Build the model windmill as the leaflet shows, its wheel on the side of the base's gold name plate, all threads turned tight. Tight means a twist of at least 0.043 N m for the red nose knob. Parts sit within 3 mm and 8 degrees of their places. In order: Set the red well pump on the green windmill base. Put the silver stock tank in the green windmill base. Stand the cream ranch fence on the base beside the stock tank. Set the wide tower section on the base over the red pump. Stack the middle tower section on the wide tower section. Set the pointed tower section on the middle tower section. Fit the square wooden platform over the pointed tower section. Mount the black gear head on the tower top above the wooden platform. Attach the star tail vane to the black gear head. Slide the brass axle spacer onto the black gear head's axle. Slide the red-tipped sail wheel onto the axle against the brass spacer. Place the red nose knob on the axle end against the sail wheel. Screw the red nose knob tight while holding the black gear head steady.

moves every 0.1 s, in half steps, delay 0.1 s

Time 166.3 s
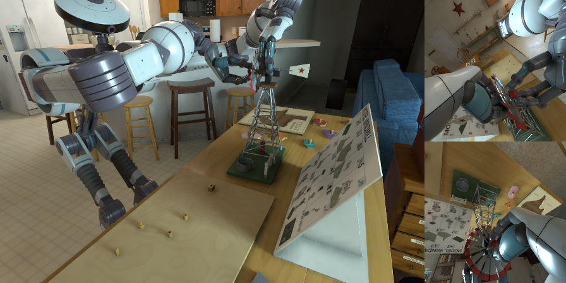C525 R533540474589500454519591538017t522538654i534575655m508576655e440530391 L548537466498600493543507590021t521464653i530423655m506422655e531537585

Rt499505499i500497499e493482499 Le494476511
Re493482499 L500502500e496474511
R500500500e495484498 Lt503484496e495480509
Re496490500 L500500500e498488505
R502498499 Le497492503
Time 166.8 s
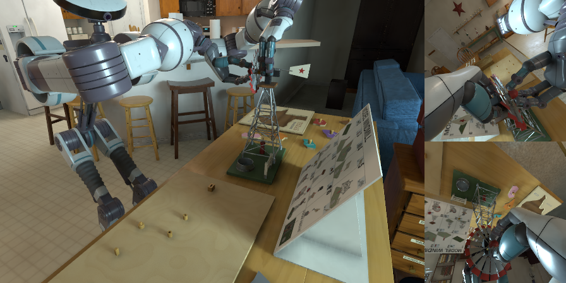C525 R532540474589500454519591538017t521538654i534575655m508576655e438524391 L548537466498600493543507590021t521464653i530423655m506422655e530530588

Re497496499 Le501494502
hold
hold
hold
hold
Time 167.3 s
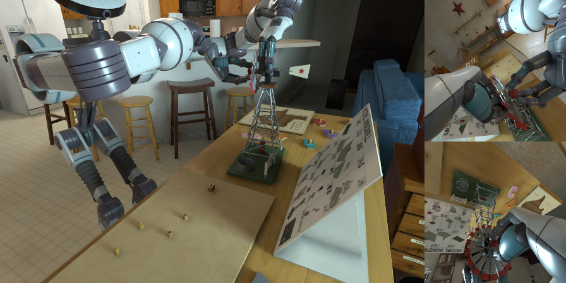C525 R532540473589500454519591538017t521538654i534575655m508576655e438523391 L548537466498600493543507590021t522464653i530423655m506422655e529529588

hold
R500498500511500495500
R500498500524500490500t501508497i499495498m500496498
R501500497540500482500t501509497m500495498
R499500498554498474500t501509497
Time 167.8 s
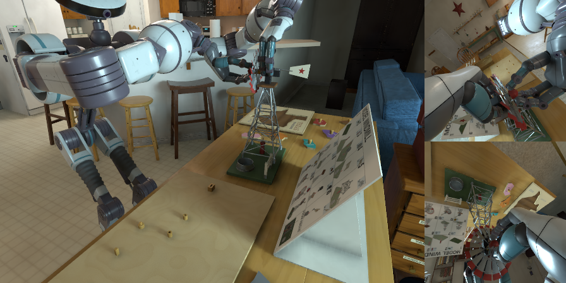C525 R533540474589502454523584548016t521539653i534575654m508576655e437527389 L548537466498600493543507590021t522464653i530423655m506422655e529529588

R499500498572500464500e452608455
R499500498584500457500e439582450
R499500498587500455500e435562452
R499500498587498455500e439566461
R500500500586496456500e449584479
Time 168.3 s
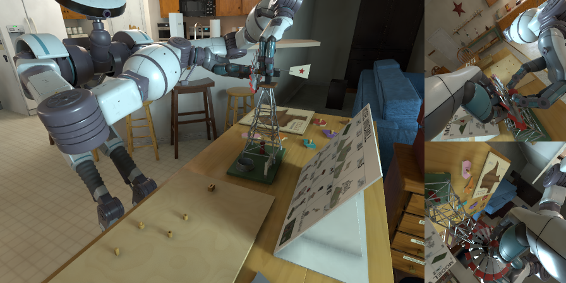C525 R533540473589504454544521587016t521539653i534575654m509575655e425548378 L548537466498600493543507590021t522464653i530423655m505422655e529529588

R500504500584496457500e461602495
R500504500584498457500e473610512
R500502500584500457500e487604525
R503500501583500455500e501586537
R503502503583500455500e517566543
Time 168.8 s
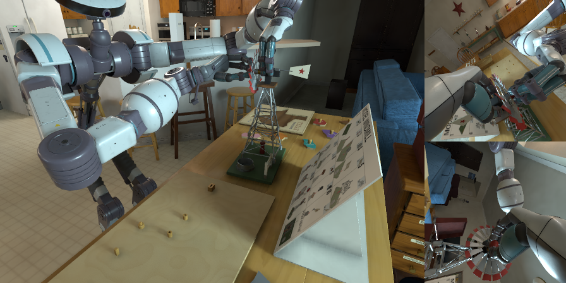C525 R533541473591505458536439571016t521539653i534575654m509575654e417572378 L548537466498600493543507590021t522464653i530423655m505422655e529529588

R501502502585502454500e525580563
R501502502591502454500e528618595
R502500504595502452500e529636625
R502500504597502451500e530626644
R501500502595504452500e532604652
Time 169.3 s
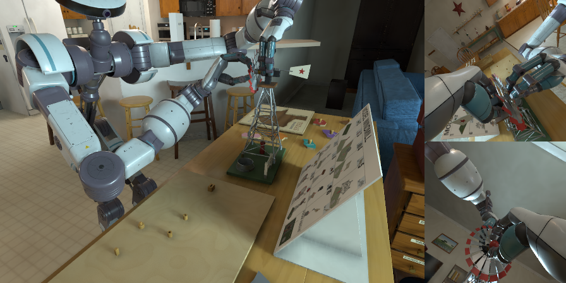C525 R533541474592502461502400499016t521538653i534574654m509575654e422598398 L548537466498600493543507590021t522464653i530423655m505422655e529529588

R501500502579504461500
R501500502557504471500e529532590
R502500499531504482500
R502498499512502493500t502510498e515496515
hold
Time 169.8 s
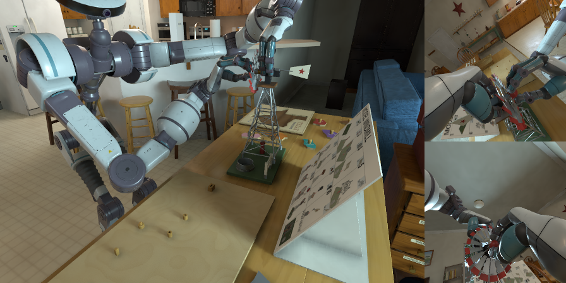C525 R533541474592499460476418449016t521538653i534574654m509575654e428614425 L548537466498600493543507590021t522464653i530423655m505422655e529529588

hold
R501498502498500501500t502508498
R501500502495500502500t501503499i499499499m500499499
R501500502493500503500t500499500i500501500m500501500
R502498499491500504500
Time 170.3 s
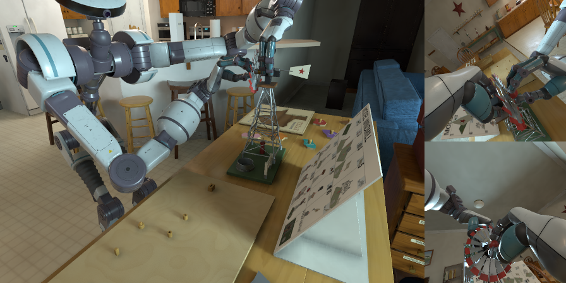C525 R533541474592499460477416450017t521538653i534575654m509575654e429613424 L548537466498600493543507590021t522464653i530423655m505422655e529529588

R502498499485502506500t500499500i500501500m500501500
R502500499479502511500i500501500m500501500e496480467
R500500500466502517500t500498500i500503500m500503500
R500498500451502523500t500494499i500507500m500508500e485454421
R499500498429502533500t500492500i500509501m500509500
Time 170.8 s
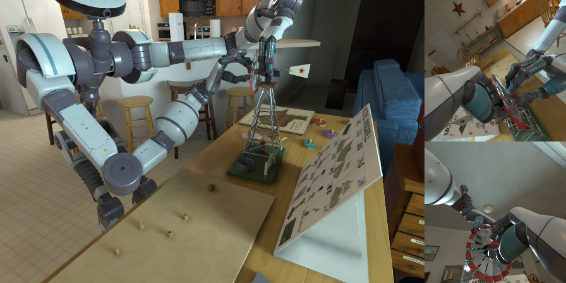C525 R533541474591500458486406470022t521535653i534577654m509578654e428609417 L548537466498600493543507590021t522464653i530423655m505422655e529529588

R501500497414500542500t500495500e472402372
R499500498408500545500t500499500e474376370
R500498500406500545500e476354380
R501500502408498545500
R500500500413498545500e476376425
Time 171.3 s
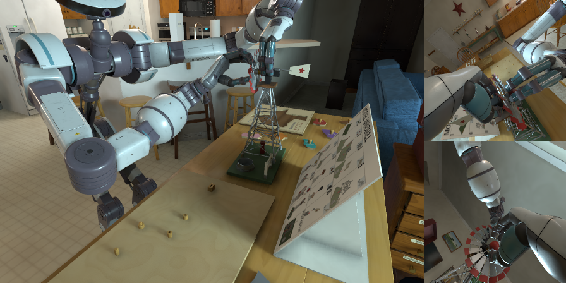C525 R533540474590499456522414547035t521530653i534585655m509586655e422583388 L548537466498600493543507590021t522464653i530423655m505422655e529529589

R499502498414498544500e476414450
R498500501414498544500e487418464
R499498503414498544500e500402476
R500498504417498545500e512394488
R500498500417500545500e522396501
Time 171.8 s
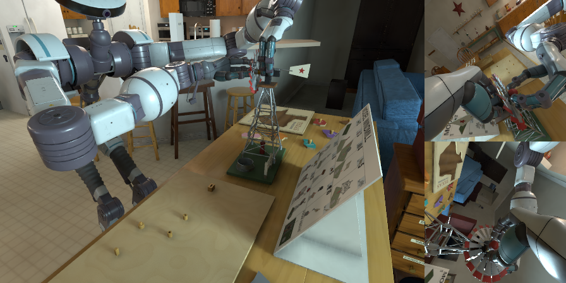C525 R533541473590498456542477588035t521530653i534585655m509586655e419557375 L548537466498600493543507590021t522464653i530423655m505423655e529529588

R500500500413500545500e536408517
R501502502413500545500e550430535
R501502502415502546500e554414544
R500502504415502546500
R499498503411502546500
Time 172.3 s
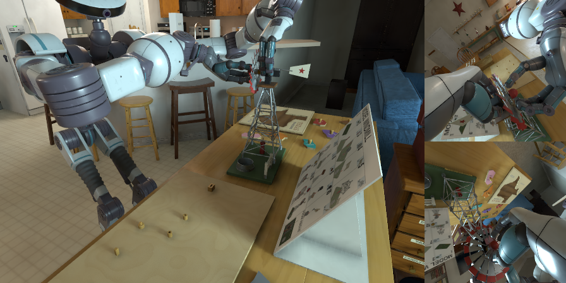C525 R533541473591499458532568566035t521530653i534585655m509586655e428534380 L548537466498600493543507590021t522464653i530423655m505423654e529529588

R501500502407504547500
R502500499407504547500
R502500499413504545500
R502500499428504536500
R502500499448504525500
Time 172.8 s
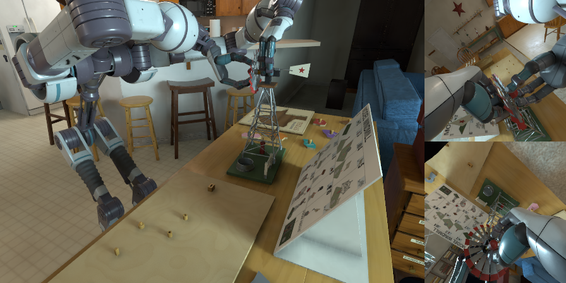C525 R533541474591500459497600492035t521530653i534585655m509586655e440496402 L548537466498600493543507590021t522464653i530423655m505423654e529528589

R501500497473504514500
R499500498491504504500
hold
hold
hold
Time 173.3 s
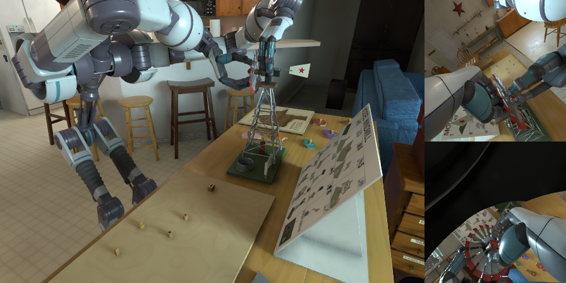C525 R533541473590500457488596474035t521530653i534585655m509586655e443489412 L548537466498600493543507590021t522464653i530423655m505423654e529528589

R500502500502500499500t500504500i500495500m501496500
R500502500t500505500i500494500m501495500
R500502500504500498500i500494500m500495500
Rt500504500i500494500m500495500
R500502500504500498500t500503500i500494500m500495500
R500500500504500498500t500503500i500494500m500495500
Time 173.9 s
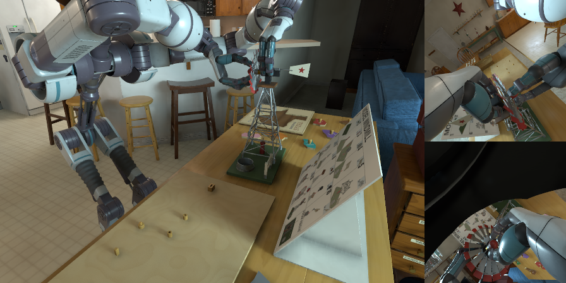C525 R533541474590500457489596476024t521535653i534579655m509581655e443490411 L548537466498600493543507590021t522464653i530423655m505423654e529528589

R500500500505500498500t500498500i500493500m500495500
R500500500509500496500i499498499m500495500
R500500500516500493500m500495500
R501500502525500487500m500495500 Lt501484495m501505498
R500500500541500480500m500494500
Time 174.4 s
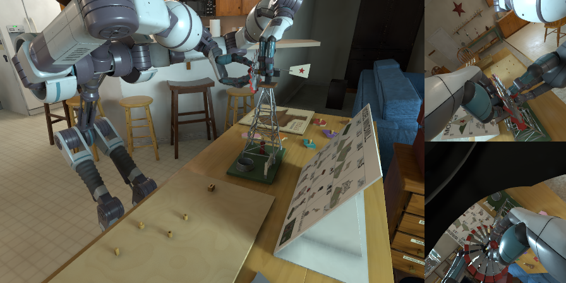C525 R533541474590500457492598484019t521533653i534574655m509573655e442492408 L548537466498600493543507590021t522464653i530423655m505423654e529528589

R500500500558498472500t501503500i500499500m500499499
R501498497574498465500t501507499i500497499m500499498
R499498498585498459500t501510498i500496499m499498498
R499498498590498456500t501510498i499495499 L500500500
R500500500590498456500i499494499m499496499e450650430
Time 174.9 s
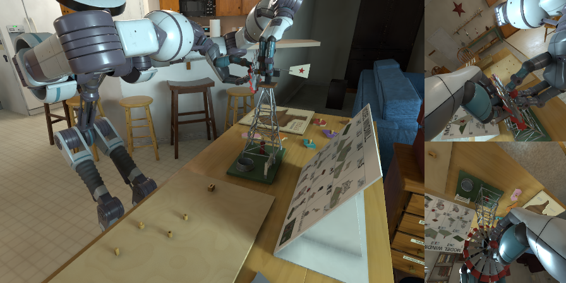C525 R533541474590501456518590539016t521535653i534574654m509571654e436513390 L548537466498600493543507590021t522464653i530423655m506422654e529528589

R500500500586498456500i499494498e447640443
R499500498582498458500t502509498i499494498e445614454
R501500497580498458500e450586465
R499500498582498458500e453582473
R500500500581498456500e464592487
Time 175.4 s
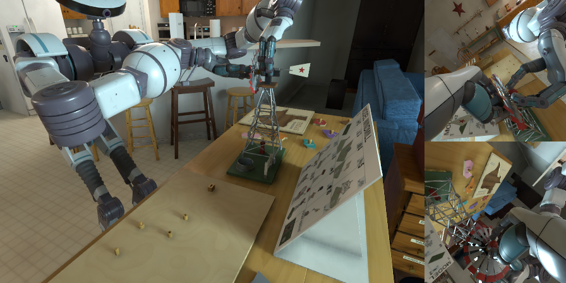C525 R533541474590502456543524587014t520536653i534573655m508569654e423545377 L548537466498600493542507590021t522464653i530423655m506422654e529529589

R501502497581498456500e472602501
R500504500584498457500e485600515
R500502500584500457500e500586526
R502502499584500457500e515566535
R501502502585500454500e523584553
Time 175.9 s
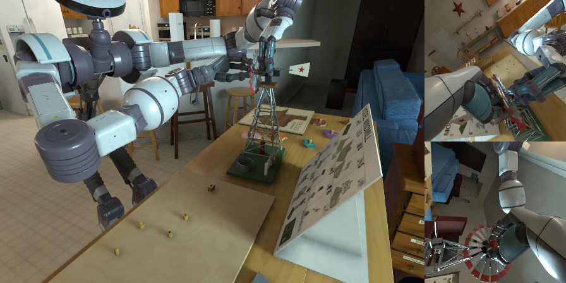C525 R533540473590502457537443573014t520536653i534573655m508569654e418568378 L548537466498600493543507590021t522464653i530423655m506422654e529529589

R501500502587500453500e524622579
R501502502589502454500e530626598
R500502500591502454500e535614614
R501502502591504454500e535608629
R501502502590504456500e535598640
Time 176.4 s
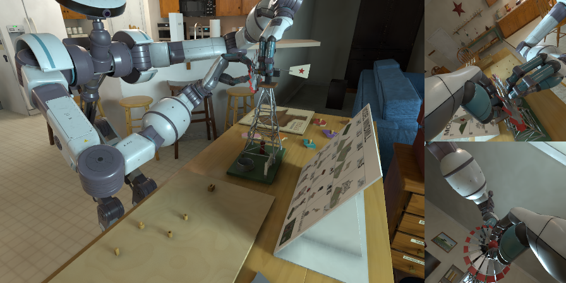C525 R533540473591501459503400505014t521536653i534573655m508569654e425594398 L548537466498600493543507590021t521464653i530423655m506422655e529529589

R501502502575504463500
R500502500557504471500e529534586
R500500500532504484500
hold
R501500502502502499500t501507499m501499500
